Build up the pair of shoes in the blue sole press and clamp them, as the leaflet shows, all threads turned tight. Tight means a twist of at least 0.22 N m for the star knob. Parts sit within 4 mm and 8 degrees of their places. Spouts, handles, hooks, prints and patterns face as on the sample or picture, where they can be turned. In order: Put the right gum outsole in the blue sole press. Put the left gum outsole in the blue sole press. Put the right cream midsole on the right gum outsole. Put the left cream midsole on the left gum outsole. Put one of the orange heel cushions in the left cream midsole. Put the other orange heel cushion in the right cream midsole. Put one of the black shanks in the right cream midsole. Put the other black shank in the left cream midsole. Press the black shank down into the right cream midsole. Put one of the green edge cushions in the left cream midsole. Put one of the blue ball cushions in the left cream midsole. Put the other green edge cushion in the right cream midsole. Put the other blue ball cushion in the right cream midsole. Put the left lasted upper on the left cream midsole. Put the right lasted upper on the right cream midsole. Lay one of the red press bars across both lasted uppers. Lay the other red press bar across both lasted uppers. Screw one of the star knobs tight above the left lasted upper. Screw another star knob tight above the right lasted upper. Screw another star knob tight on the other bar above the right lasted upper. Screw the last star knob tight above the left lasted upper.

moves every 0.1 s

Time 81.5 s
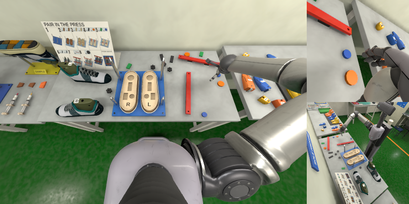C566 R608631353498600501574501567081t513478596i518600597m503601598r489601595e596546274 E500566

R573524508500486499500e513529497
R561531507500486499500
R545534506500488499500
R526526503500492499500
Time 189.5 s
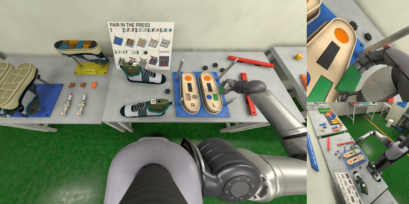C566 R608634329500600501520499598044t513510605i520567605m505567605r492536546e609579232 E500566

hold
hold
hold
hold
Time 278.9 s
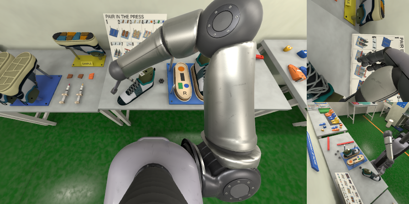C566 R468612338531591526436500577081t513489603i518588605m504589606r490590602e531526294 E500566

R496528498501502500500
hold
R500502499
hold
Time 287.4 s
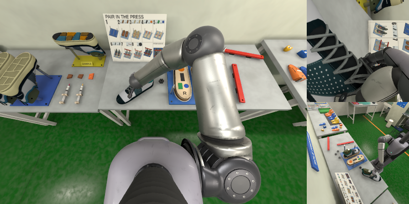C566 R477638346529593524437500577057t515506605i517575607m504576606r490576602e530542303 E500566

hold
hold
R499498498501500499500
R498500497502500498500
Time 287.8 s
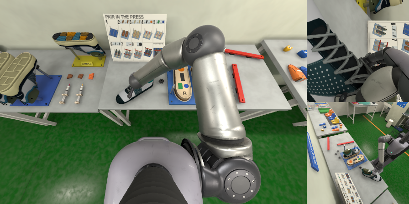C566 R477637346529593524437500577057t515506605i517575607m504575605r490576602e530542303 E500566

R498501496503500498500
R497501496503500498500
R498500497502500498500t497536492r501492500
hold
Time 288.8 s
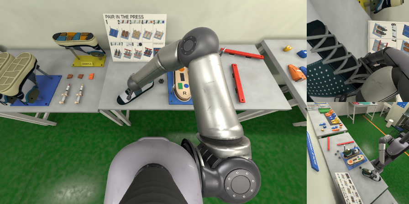C566 R476638345531591527437499577058t514504605i517575607m504575606r490575602e528543303 E500566

Rt500499500i500503500m500503500r500503500
Rt499497500i500504500m500504500r500505499
Rt499490499i500505499m500508500r500508500
Rt499485497i500507498m500510499r500510500
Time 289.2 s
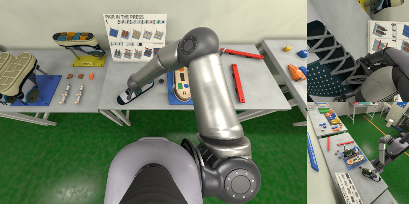C566 R477638345532591527437499577068t514500605i517580607m504580606r490580602e528543303 E500566

Rt499490498i500507498m499508499
Rt499496500i501508498
Ri501507498
hold
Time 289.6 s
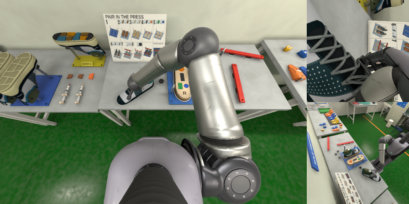C566 R477638345532591527437499577081t513490603i518587605m503588605r490588602e528543303 E500566

Ri500501500
R499501499t500501500
R498503500500501500500
R498506500499502500500
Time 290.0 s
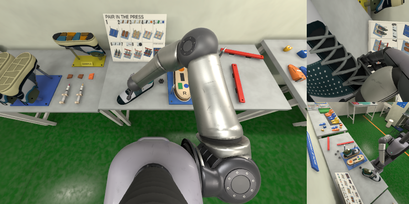C566 R476639345532591526437499578081t513491604i518587605m503588605r490588602e527543303 E500566

R499509501499503500500
R501511502
R502511502
R503510502
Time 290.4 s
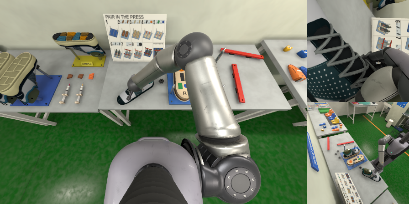C566 R477643346532591525439500579081t513491603i518587605m503588605r490588602e526546304 E500566

R502508502
R502505501
hold
hold
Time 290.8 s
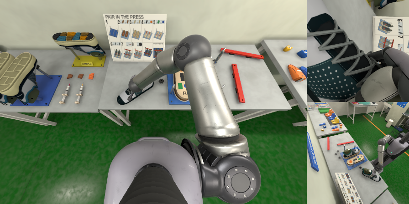C566 R477645346532591525439500579081t513491603i518587605m503588605r490588602e526548304 E500566

hold
Rt500507501i500495500m500495500r500496500
Rt500509501m500494500r500495500
Ri500494500m500494500r500495500
Rt500501500i500494500m500494500r500495500
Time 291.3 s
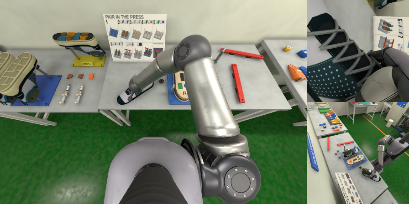C566 R477645346532591525439500579073t513496604i518582605m503582605r490582602e526548305 E500566

Ri500498500m500494500r500495500
Rt500511501i500495501m500498500r500494500
Rt500528500i499487501m500495500
Rt502543496i499479501m500491500r500495500
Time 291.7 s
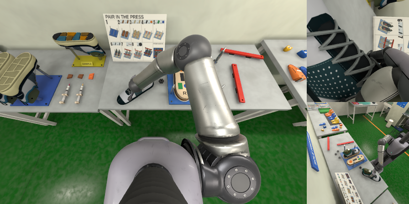C566 R477645346532591525439500579071t513497604i518580605m503580605r490579602e526548305 E500566

Rt502545494i499477500m500489500r500494500
Ri500476499m500488499
Rr500493501
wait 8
R500499500
R500498500
R500497500
R499495500
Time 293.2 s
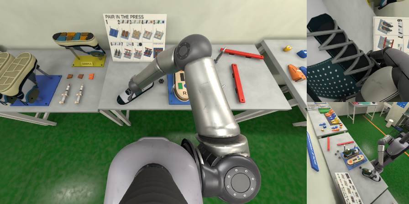C566 R477644346532591525439500579069t513498604i518579605m503580605r490579602e527547304 E500566

R499494500
R499492500
R500490499
R500491499t499543493m500489500r501495500
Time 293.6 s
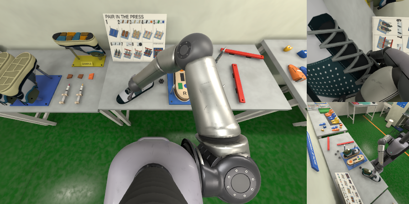C566 R477643346532591525439500579068t515499605i518579605m503579605r489578602e527546304 E500566

hold
hold
R499494498
hold
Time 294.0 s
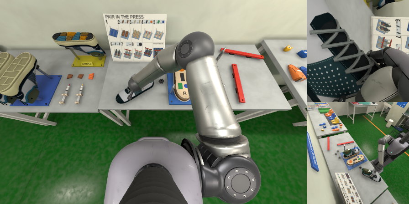C566 R477642346532591525439500579068t515499605i518579605m503580605r490578602e527545304 E500566

R499495498
hold
R499495499t498542493m501488499r500494500
R499493499
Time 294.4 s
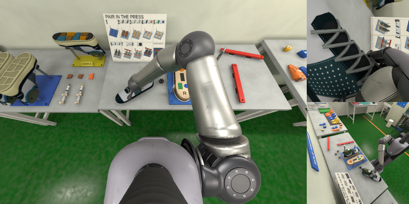C566 R477641346532591525439500579068t514499605i518579605m504580605r490578602e527545303 E500566

R499490498
R500489498
R500489498
R500490499
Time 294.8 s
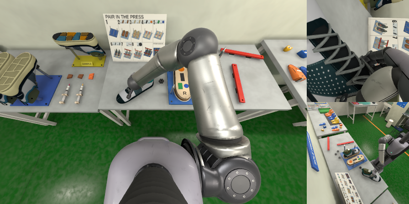C566 R477638346532591525439500579055t513508605i518575606m504576605r490576602e527543303 E500566

Rt501540490i499474497m500486499r500492500
Rt501538487i499469494m500480497r500491500
R501500500
Rm499482497r500492499
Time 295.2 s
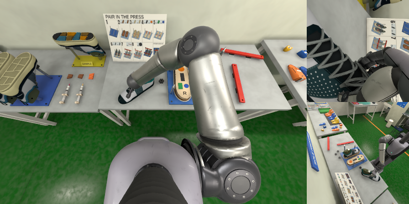C566 R477637347532591525439500579048t512511605i517571606m505571605r490572603e528542303 E500566

hold
R501502498t502531492i500480497m499489498
Rt501511499i500494500m500496500r500499500
Rt501499500i500501500m501501500r500502501
Rt501498500i500503500m501503500r500503501
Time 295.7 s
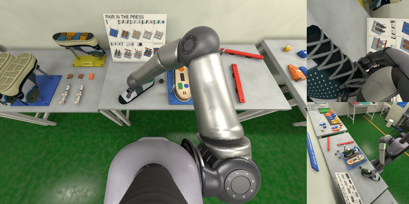C566 R477637347532591525439500579052t512508605i517573606m505573606r490573603e528542303 E500566

Rt501498500i500503500m500504500r500504500
Rt500497500i500504500m500504500r500505500
Rt501486499i501512500m499512500r500512499
Rt501482498i501514498m499515499r500512500
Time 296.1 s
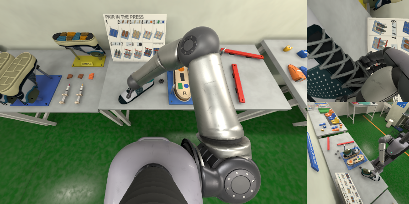C566 R477638346532591525439500579069t512500604i517582606m504582606r489582602e528542303 E500566

Rt501487499m499511499
Ri500503499m500503499r500504500
Ri500501500m500499500
Rt500501500
R500500500
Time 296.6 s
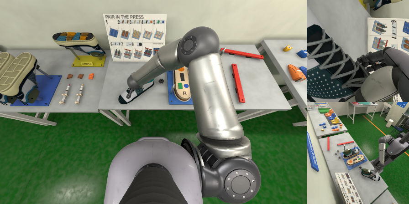C566 R477638346532591525439500579081t513491604i517587605m504588605r489588602e528542303 E500566

R502502502500499500500
R505504504
R507508505500498501500
R507511506
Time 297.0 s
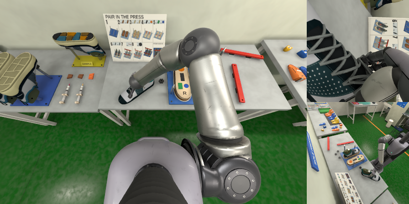C566 R479640348531592525438500578081t513491603i517587605m504587605r489588602e529543303 E500566

R506513505
R504511504
R503509502
R502506501
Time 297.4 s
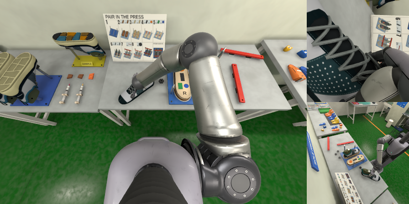C566 R480644349531592525437500578081t513491603i517587605m504587605r489588602e530546305 E500566

R501504500
hold
R500500500
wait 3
Rt500508501i500496500m500495500r500497500
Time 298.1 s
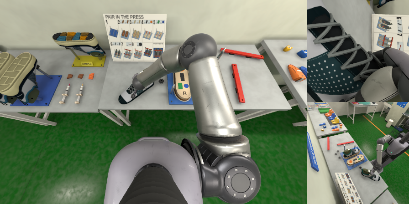C566 R481644350531592525437500578081t513491603i517587605m504587605r489588602e530547305 E500566

Rt500509501i500495500r500496500
Ri500495500m500495500r500496500
Rt500502500i500499500m500499500r500495500
Rt500517502i500491502m500495501r500494500
Rt501532499i500482502m500490500r500494500
Rt502543495i500476501m500487500
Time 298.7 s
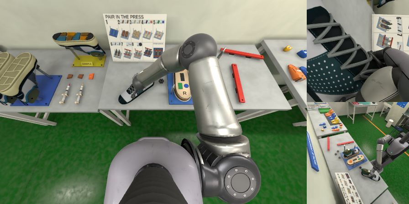C566 R481644350531592525437500578072t513498605i517582605m504583605r489582602e530547305 E500566

R500500499r500494501
Rt502542494m500487500
Ri499476501
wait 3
R500499500
R500498500
R500496500
R499494500
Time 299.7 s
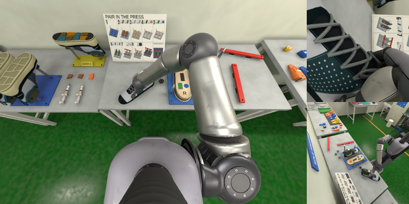C566 R481644349531592525437500578071t514499605i517582606m504583605r489582602e530547305 E500566

R499492500
R499490500501499500500
R499490502501496500500
R498491505501492500500
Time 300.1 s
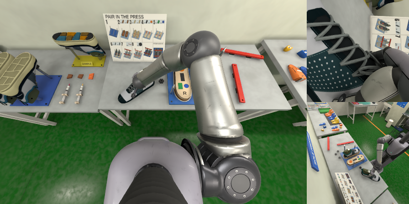C566 R481642350530592526435500576069t515500605i517581606m504582606r489581603e531545304 E500566

R498491508500487500500t498540494i500476500r501495500
R497493510500484499500
R497494511500482500500
R497495513501480500500
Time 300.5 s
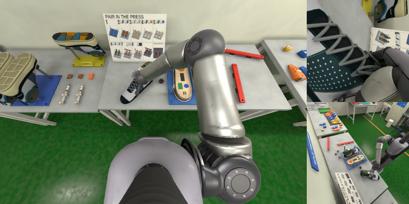C566 R479641354525592531422500563069t515500605i518581606m504582606r490581602e533545304 E500566

R497496514501479500500
R497496515501478500500
R496496515500478500500t497540494m500488499r500495500
R497496515500478500500
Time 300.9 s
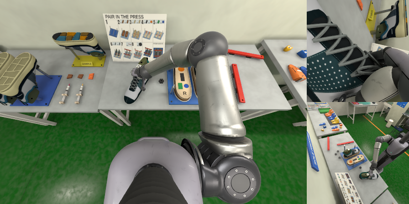C566 R478640360516591537409500541069t514500605i518581606m504582606r490581602e536546305 E500566

R498496515500478500500
R497496514501478500500
R498496514501480500500i499478500r500494501
R497496512501482500500e490506501
